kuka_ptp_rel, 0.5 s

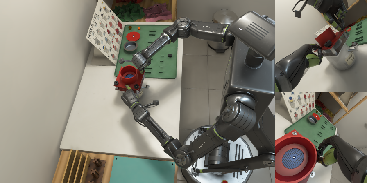R joints 84 14 -96 70 61 -108 134, 560 -145 925, -1 0 -100, 18 -98 0, 26, tips 13 26 124, 24 66 125, 6 68 125, -10 40 64, -21 39 58. L joints 32 23 -41 85 59 -25 -23, 591 30 875, 41 -40 -82, -59 56 -58, 0, tips 33 -78 95, 29 -110 121, 5 -40 64, -10 -38 58, -22 -37 55. Torso joints 447. Base. Camera 199 757 2087, 24 -52 -82, -95 -29 -9

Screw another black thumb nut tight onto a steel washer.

R: PTP_REL {A1 2.95, A2 8.90, A3 -4.62, A4 16.48, A5 -6.33, A6 13.18, A7 -17.26}
R: GRIP(27.8)
R: SET_thumb({thumb_x 0.8, thumb_y -0.9, thumb_z 0.0})
R: SET_index({index_x 0.0, index_y 0.9, index_z 0.0})
R: SET_middle({middle_x 0.0, middle_y 0.9, middle_z 0.0})
R: SET_ring({ring_x 0.1, ring_y 0.0, ring_z 1.5})
R: SET_little({little_x -0.3, little_y 0.0, little_z 1.0})
L: PTP_REL {A1 -0.03, A2 -0.01, A3 0.01, A4 0.03, A5 -0.06, A6 0.01, A7 0.02}
